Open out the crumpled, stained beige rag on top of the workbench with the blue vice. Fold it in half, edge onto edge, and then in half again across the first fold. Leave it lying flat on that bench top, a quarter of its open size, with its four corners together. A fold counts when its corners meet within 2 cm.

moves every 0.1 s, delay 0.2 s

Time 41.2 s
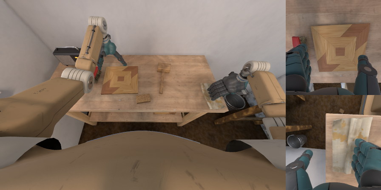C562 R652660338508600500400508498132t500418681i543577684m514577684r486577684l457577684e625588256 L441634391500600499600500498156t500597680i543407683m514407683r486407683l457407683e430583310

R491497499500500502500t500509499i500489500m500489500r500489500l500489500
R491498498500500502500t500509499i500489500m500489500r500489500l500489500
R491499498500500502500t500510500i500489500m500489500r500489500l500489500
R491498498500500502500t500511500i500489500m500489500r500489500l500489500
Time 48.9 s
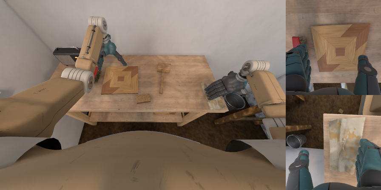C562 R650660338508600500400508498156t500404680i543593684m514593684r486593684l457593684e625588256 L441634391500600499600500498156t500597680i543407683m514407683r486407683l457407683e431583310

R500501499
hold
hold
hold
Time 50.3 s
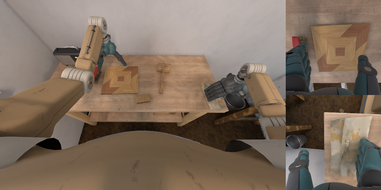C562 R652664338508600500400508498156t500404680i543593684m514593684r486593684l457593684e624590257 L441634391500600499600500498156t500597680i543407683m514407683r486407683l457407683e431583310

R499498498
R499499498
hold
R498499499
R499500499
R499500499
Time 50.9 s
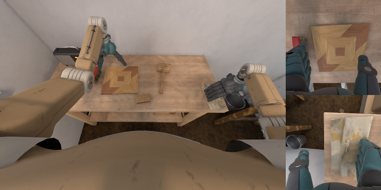C562 R652665338508600500400509498156t500404680i543593684m514593684r486593684l457593684e624590257 L441634391500600499600500498156t500597680i543407683m514407683r486407683l457407683e431583310

hold
hold
R505499498
R516499498
R524499497
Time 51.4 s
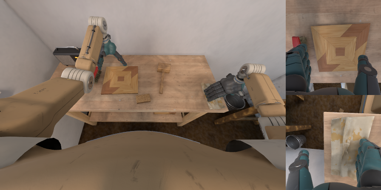C562 R652665338508600500400508498156t500404680i543593684m514593684r486593684l457593684e623590258 L441634391500600499600500498156t500597680i543407683m514407683r486407683l457407683e431583310

R526498497500501499500
R525498497
R525498497501501498500
R525498497501501498500
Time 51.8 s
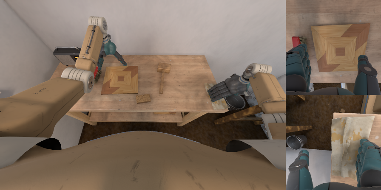C562 R661665337507600500400507498156t500404680i543594683m514594683r486594683l457594683e625586260 L441634391500600499600500498156t500597680i543407683m514407683r486407683l457407683e431583310

R525498497500501498500
R525498498500501498500i500499500m500499500r500499500l500499500
R525498497501501498500
R518498497501501498500
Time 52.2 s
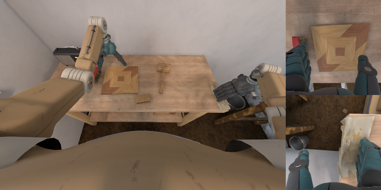C562 R672666337507600500400507499156t500404680i543594683m514594683r486594683l457594683e626582266 L441634391500600499600500498156t500597680i543407683m514407683r486407683l457407683e431583310

R507498497
hold
hold
hold
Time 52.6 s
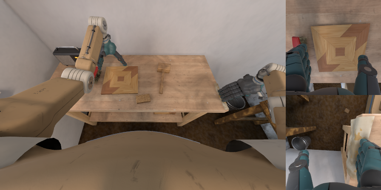C562 R680666336507600500400507501156t500404680i543593683m514593683r486593683l457593683e626577272 L441634391500600499600500498156t500597680i543407683m514407683r486407683l457407683e430583309

Ri500499501m500499501r500499501
hold
hold
hold
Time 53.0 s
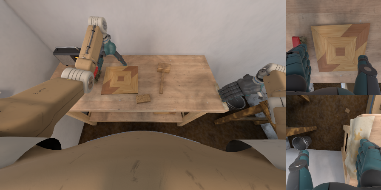C562 R681665337508600500400508501156t500404680i543594683m514594683r486594683l457594683e626577272 L441634391500600499600500498156t500597680i543407683m514407683r486407683l457407683e430583309

hold
hold
hold
R493499498
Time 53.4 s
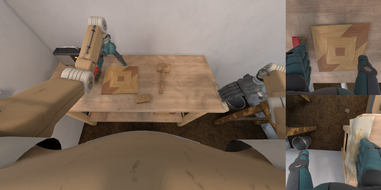C562 R681665337508600500400508501156t500404680i543594684m514594683r486594684l457594683e626577272 L441634391500600499600500498156t500597680i543407683m514407683r486407683l457407683e430583309

R481499500
R471500501
R468500501i500499500m500499500r500499500
R468501501500500499500
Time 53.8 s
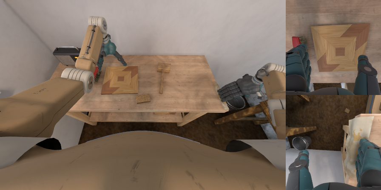C562 R678665337508600500400508501156t500404680i543593684m514593684r486593684l457593684e626579269 L441634391500600499600500498156t500597680i543407683m514407683r486407683l457407683e430583309

R468501502l500501499
R468502502500500499500
R469502501i500501500m500501500r500501500
R469501501500499499500l500502499
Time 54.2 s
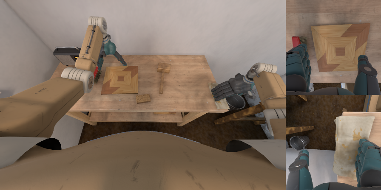C562 R665665338509600500400509500156t500404680i543592684m514592684r486592684l457592684e625585263 L441634391500600499600500498156t500597680i543407683m514407683r486407683l457407683e431583310

R470501502500497499500
R472501503500493498500
R474501504500489498500l500501500
R476501505500486499500
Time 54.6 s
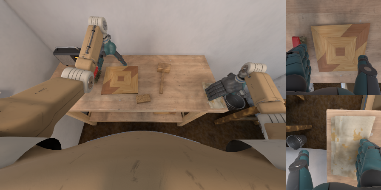C562 R653665340508600500400508498156t500404680i543593683m514593683r486593683l457593683e623589260 L441634391500600499600500498156t500597680i543407683m514407683r486407683l457407683e431583310

R478501506500484499500
R480500506500483498500
R482500504500483498500
R484501503500482498500
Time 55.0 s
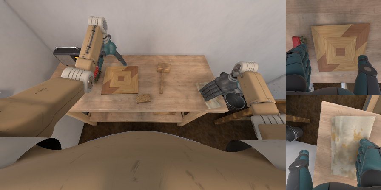C562 R644665343508600502403508478156t500404680i543593684m514593684r486593684l457594684e620593260 L441634391500600499600500498156t500597680i543407683m514407683r486407683l457407683e431583310

R487501502500482499500
R490500500500482499500
R492500500501483498500
R492500500501483498500
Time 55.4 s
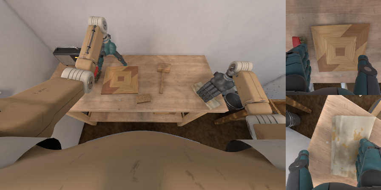C562 R638665345507600504412508453156t500404680i543594684m514594684r486594684l457594684e618595261 L441634391500600499600500498156t500597680i543407683m514407683r486407683l457407683e431583310

R492500500500482498500
R492500500500482499500
R492500500501482499500
R492500499501482498500
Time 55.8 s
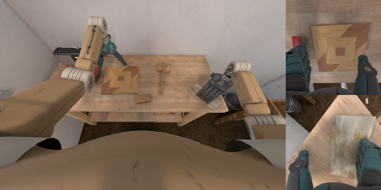C562 R635665346506600505428508431156t500404680i543594683m514594684r486594684l457594683e617596260 L441634391500600499600500498156t500597680i543407683m514407683r486407683l457407683e431583310

R492500497501482498500i500499500m500499500r500499500
R492500496501482499500
R493500495501482499500
R493500494501482499500
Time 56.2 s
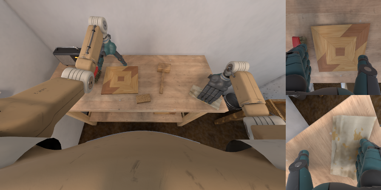C562 R632665347505600507449508415156t500404680i543594683m514594683r486594684l457594683e616597259 L441634391500600499600500498156t500597680i543407683m514407683r486407683l457407683e431583310

R493500493501482499500
R493500494501482499500
R493500494501482499500
R493500494501482499500
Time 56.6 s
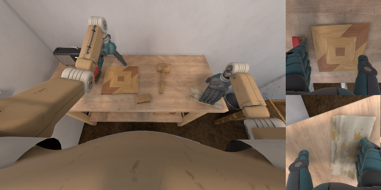C562 R629665345503600508473508404156t500404680i543593683m514593683r486593683l457593683e617597257 L441634391500600499600500498156t500597680i543407683m514407683r486407683l457407683e431583310

R493500494501482499500
R494500494501485500500
hold
R498499498501498499500
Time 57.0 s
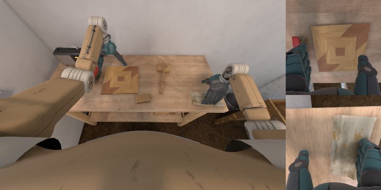C562 R627665344501600508500508400156t500404680i543593683m514593683r486593683l457593683e617598255 L441634391500600499600500498156t500597680i543407683m514407683r486407683l457407683e431583310

hold
hold
R497483498498504500500t500505500i500495500m500494500r500494500l500495500
R495469497496508501500t500511500i500489500m500489500r500489500l500489500
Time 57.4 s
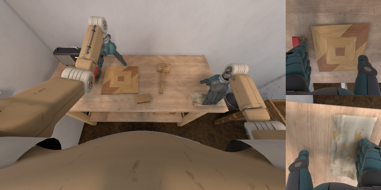C562 R626665343501600507507507400156t500404680i543593683m514593683r486593683l457593683e617598255 L441634391500600499600500498156t500597680i543407683m514407683r486407683l457407683e431583310

R492467496496515501500t500512500i500488500m500488500r500488500l500488500
R489477493497521501500t500511500i500489500m500489500r500489500l500489500
R487482493499526501500t500510500i500489500m500489500r500489500l500489500
R486487492500528501500t500510500i500489500m500489500r500489500l500489500
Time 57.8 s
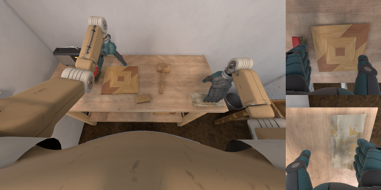C562 R624656342500600502494502400145t500412681i543583684m514583684r486583684l457583684e618595257 L441634391500600499600500498156t500597680i543407683m514407683r486407683l457407683e431583309

R486489492500529500500t500510500i500489500m500489500r500489500l500489500
R486490491500529500500t500510499i500489500m500489500r500489500l500489500
R486489492501530501500t500509499i500489500m500489500r500489500l500489500
R486489492501530501500t500510499i500489500m500489500r500489500l500489500
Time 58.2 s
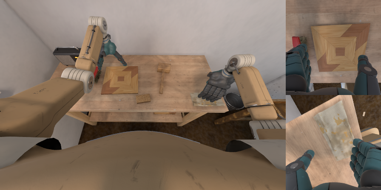C562 R619650339500600502453502412121t500424681i543570684m514570684r486570684l457570684e619596255 L441634391500600499600500498156t500597680i543407683m514407683r486407683l457407683e431583310

R487489492502529501500t500511500i500489500m500489500r500489500l500489500
R486490491503530501500t500511500i500489500m500489500r500489500l500489500
R487490491503529501500t500512500i500489500m500489500r500489500l500489500
R486489492503529501500t500511500i500495500m500495500r500495500l500495500
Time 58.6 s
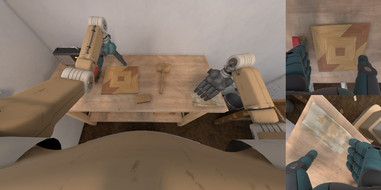C562 R613646336501600504418503442097t500434680i543557684m514557684r486557684l457557684e619596252 L441634391500600499600500498156t500597680i543407683m514407683r486407683l457407683e431583310

R486489492503530501500t500511500i500495500m500495500r500495500l500495500
R487490492503528501500t500502500i500498500m500498500r500498500l500498500
R492494495501516500500t500509499i500494499m500494499r500494499l500494499
R497497498500505500500t500504500i500497500m500497500r500497500l500497500
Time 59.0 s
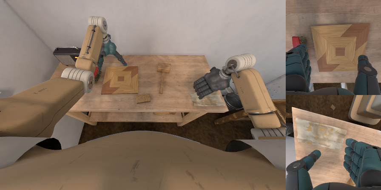C562 R607642333503600508401504485076t500446681i543548684m514548684r486548684l457548684e619598248 L441634391500600499600500498156t500597680i543407683m514407683r486407683l457407683e431583310

Rt500507499i500497499m500497499r500497499l500497499
Rt500516497i500493499m500493499r500493499l500493499
Rt500502500i500497500m500497500r500497500l500497500
R499503497499500500500t500505501i500493501m500493501r500493501l500493501
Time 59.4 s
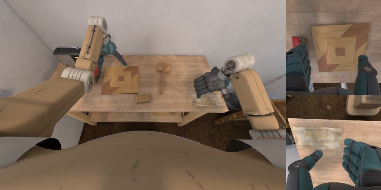C562 R606641332504600509400504500067t500451680i543544683m514544683r486544683l457544683e619598248 L441634391500600499600500498156t500597680i543407683m514407683r486407683l457407683e431583310

R498509497498500501500t500507502i500490501m500490501r500490501l500490501
R498511497498500501500t500511500i500488500m500488500r500488500l500488500
R498511497498500500500t500512500i500488500m500488500r500488500l500488500
R499510497498500500500t500511500i500494500m500494500r500494500l500494500
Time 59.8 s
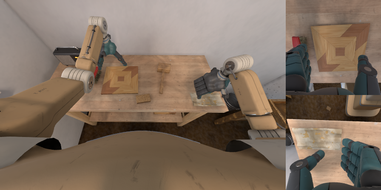C562 R605643332503600507400503500052t500459680i543536684m514536684r486536684l457536684e617599248 L441634391500600499600500498156t500597680i543407683m514407683r486407683l457407683e431583310

R498511497498500501500t500505500i500496500m500496500r500496500l500496500
R498511497498500501500t500501500i500499500m500499500r500499500l500499500
R499510496498500500500t500504498i500497499m500497499r500497499l500497499
R499511497498500500500t500502500i500499500m500499500r500499500l500499500
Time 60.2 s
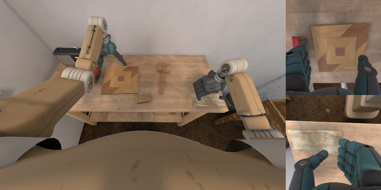C562 R605649331502600504400502500030t500470680i543526684m514526684r486526684l457526684e614602248 L441634391500600499600500498156t500597680i543407683m514407683r486407683l457407683e431583310

R498512497498500501500t500504499i500498499m500498499r500498499l500498499
R499514498t500508498i500497499m500497499r500497499l500497499
R499517498499500500500t500512497i500495499m500495499r500495499l500495499
R499520498t500499501i500501501m500501501r500501501l500501501
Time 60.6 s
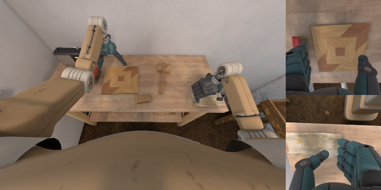C562 R605655330501600501400501500026t500472680i543524683m514524683r486524683l457524683e611604248 L441634391500600499600500498156t500597680i543407683m514407683r486407683l457407683e431583310

R499520499
R498511499
R499502498
hold
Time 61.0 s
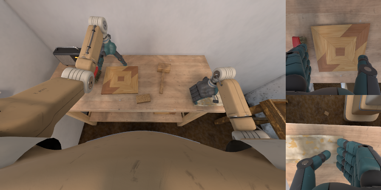C562 R605664330500600499400500500021t500476679i543523683m514523683r486523683l457523683e607607248 L441634391500600499600500498156t500597680i543407683m514407683r486407683l457407683e431583310

hold
hold
hold
R499499499
R499501499
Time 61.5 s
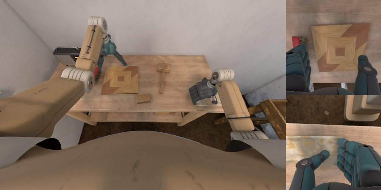C562 R605665330501600500400501500025t500473680i543524684m514524684r486524684l457524684e607608247 L441634391500600499600500498156t500597680i543407683m514407683r486407683l457407683e431583310

R499502499
R499502499
hold
Ri500501500m500501500r500501500l500501500
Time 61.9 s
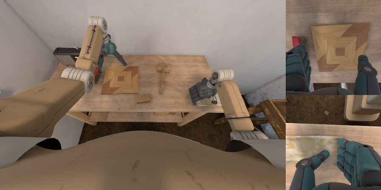C562 R605666330500600500400500500024t500473680i543524684m514524684r486524684l457524683e607608247 L442634391500600499600500498156t500597680i543407683m514407683r486407683l457407683e431583310

hold
hold
R500501499500501500500
hold
R500501499501501501500t500499500
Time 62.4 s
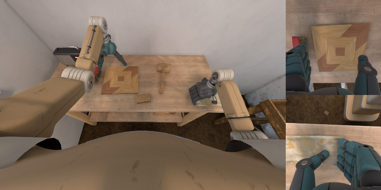C562 R605666330500600500400500500025t500473680i543524683m514524683r486524683l457524683e607608248 L442634391500600499600500498156t500597680i543407683m514407683r486407683l457407683e431583310

Ri500501500m500501500r500501500l500501500
R499501498
Ri500501501m500501501r500501501l500501501
Rt500498501
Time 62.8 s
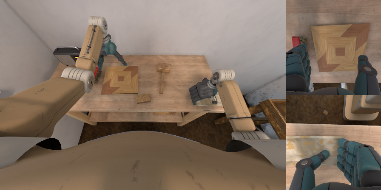C562 R605666330499600500400499501025t500473680i543524683m514524683r486524683l457524683e608607247 L442634391500600499600500498156t500597680i543407683m514407683r486407683l457407683e431583310

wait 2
Ri500502500m500502500r500502500
Rt500501500i500498500m500498500r500498500l500498500
R501501498t500505500i500495500m500495500r500495500l500495500
R502501498
R503501498i500495500m500495500r500495500l500495500
R503501498t500505500i500495500m500495500r500495500l500495500
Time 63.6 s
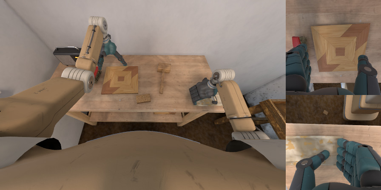C562 R605666330499600500400499501021t500475680i543521684m514521684r486521684l457521684e608607247 L442634391500600499600500498156t500597680i543407683m514407683r486407683l457407683e431583310

R503501498500500500500i500495500m500495500r500495500l500495500
R503501498t500504500i500495500m500495500r500495500l500495500
R503501498t500504500i500495500m500495500r500495500l500495500
R503501498500500500500t500504500i500495500m500495500r500495500l500495500
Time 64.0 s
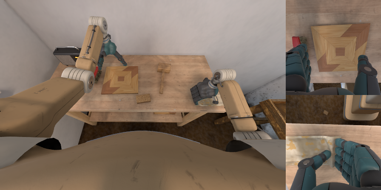C562 R606666330499600500400499501011t500479680i543515684m514515684r486515684l457515684e609607247 L442634391500600499600500498156t500597680i543407683m514407683r486407683l457407683e431583310

R503501498t500504500i500495500m500495500r500495500l500495500
R503501498t500504500i500495500m500495500r500495500l500495500
R503502498500500500500t500504500i500495500m500495500r500495500l500495500
Rt500504501i500495500m500495500r500495500l500495500
